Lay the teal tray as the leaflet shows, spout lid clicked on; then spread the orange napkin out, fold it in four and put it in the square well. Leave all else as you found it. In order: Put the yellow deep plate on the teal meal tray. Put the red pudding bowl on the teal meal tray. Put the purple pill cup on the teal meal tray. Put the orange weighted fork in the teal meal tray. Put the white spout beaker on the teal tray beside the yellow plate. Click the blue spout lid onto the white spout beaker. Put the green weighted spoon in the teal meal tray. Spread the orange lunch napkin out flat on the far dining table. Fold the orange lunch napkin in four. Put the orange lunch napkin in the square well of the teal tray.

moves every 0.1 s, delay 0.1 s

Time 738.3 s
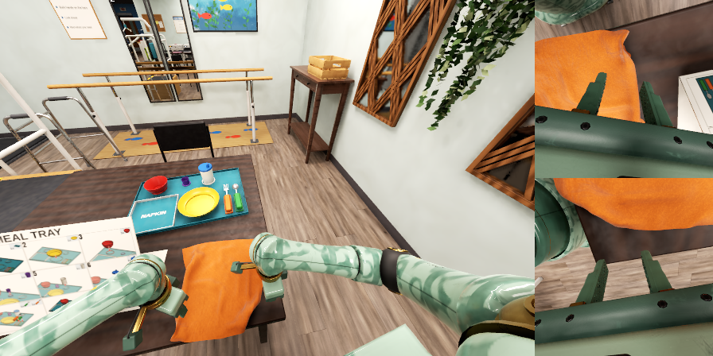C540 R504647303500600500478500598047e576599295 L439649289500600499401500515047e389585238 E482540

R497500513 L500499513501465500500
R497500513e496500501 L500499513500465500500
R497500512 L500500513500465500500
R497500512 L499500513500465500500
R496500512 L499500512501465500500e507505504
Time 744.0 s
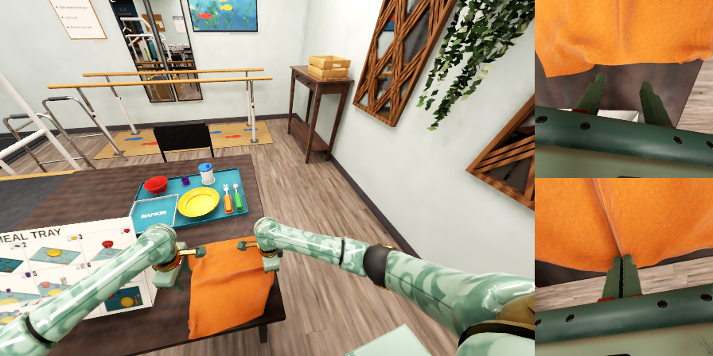C540 R505662325500600500480500598002e572598297 L437649308500600500498500400047e398588248 E482540

hold
R500500500
hold
L501500500
L508505501
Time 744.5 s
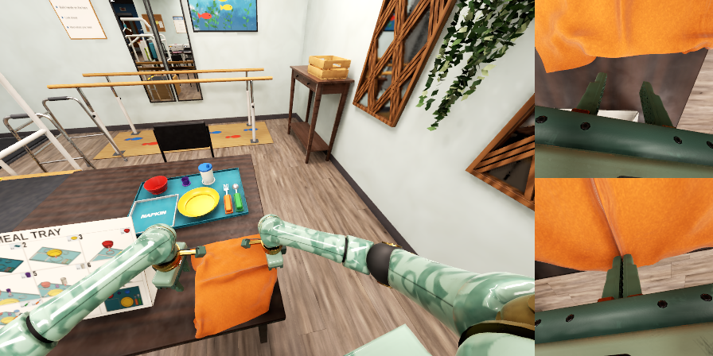C540 R506662327500600500480500598002e572598297 L437649308500600500498500400047e398588248 E482540

L515511502
L521514503
L524515504
L525517504
L523517504
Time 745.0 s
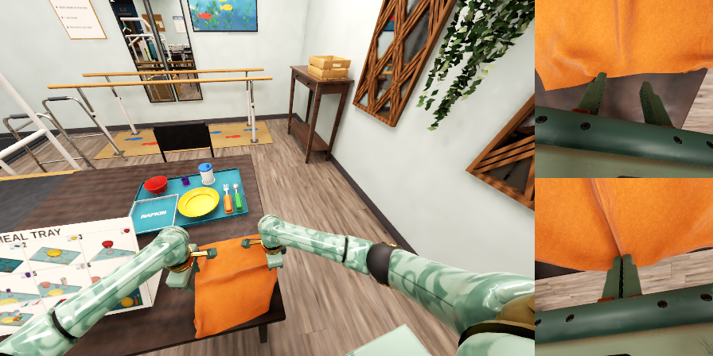C540 R506662327500600500480500598002e572598297 L446656310500600500498500400047e406592252 E482540

L517516503
L510515502
L504515500
L501514500500500500488
L500509499
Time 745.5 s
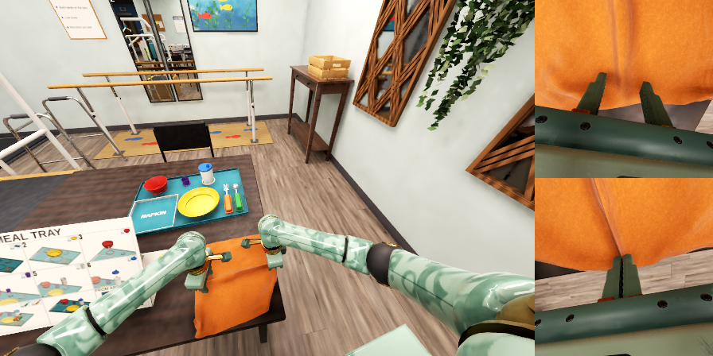C540 R506662327500600500480500598002e572598297 L453663311500600500498500400047e412595253 E482540

L499503500500500500490
hold
L498502499500500500490
L497502499500500500490
L497502499500500500493
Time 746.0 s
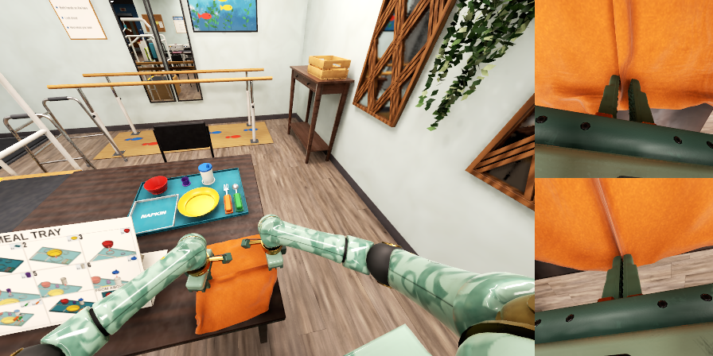C540 R506662327500600500480500598002e572598297 L453665311500600500498500400015e412595253 E482540

L497502499500500500493
L497503499
L497503499500500501495
hold
hold
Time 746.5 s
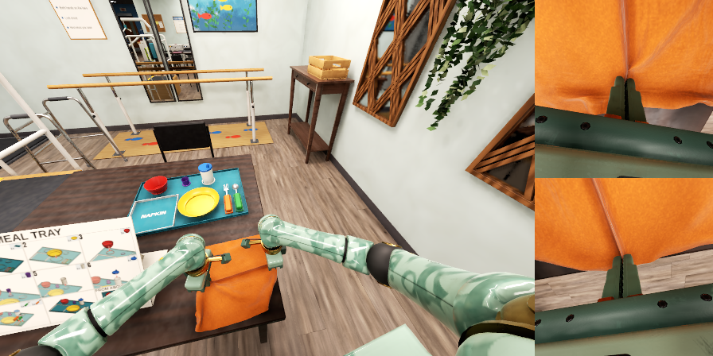C540 R506662327500600500480500598002e572598297 L452665311500600500498500400002e412595253 E482540

hold
R500497500 L499493500
R499493500 L500483502
R497490500 L499474504
R494488499 L498472504
R491485498 L495470505
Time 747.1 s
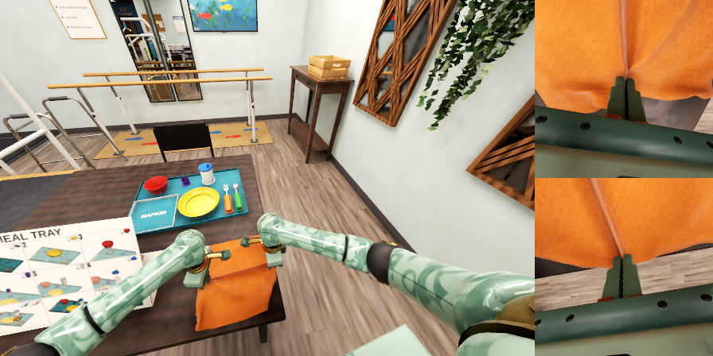C540 R505659326500600500480500598002e571597298 L452658312500600500498500400002e410593254 E482540

R489483498 L492471504
R488483499 L490472504
R489485499 L492476503
R494491499 L495485502
hold
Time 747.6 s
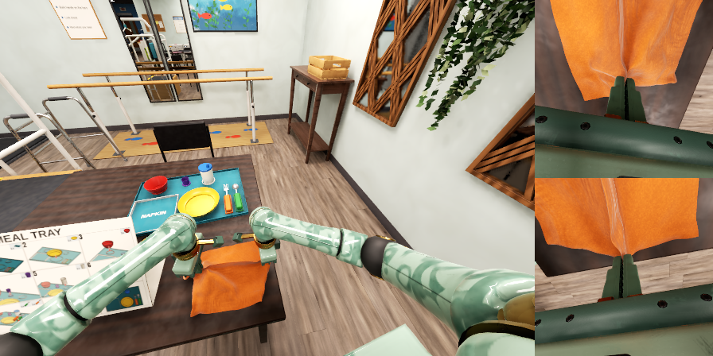C540 R500651326500600500479500598002e568595301 L448644314500600500498500400002e405588256 E482540

hold
hold
L500499500
hold
R499493504501500500500e499500500 L499495504501500500500
R497483511502500501500 L497487511502500500500
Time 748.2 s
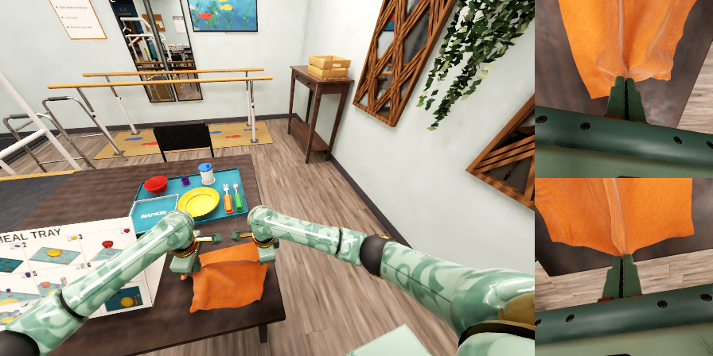C540 R500650327500600500480500598002e568595301 L448643315500600500498500400002e405587257 E482540

R495473518504500501500 L495479518504500500500
R494466524505500501500 L493474523505500501500
R494463526505500501500 L492472525505500501500
R494461526505500501500 L492471526505500501500
R494462525505499501500 L492472526506500501500
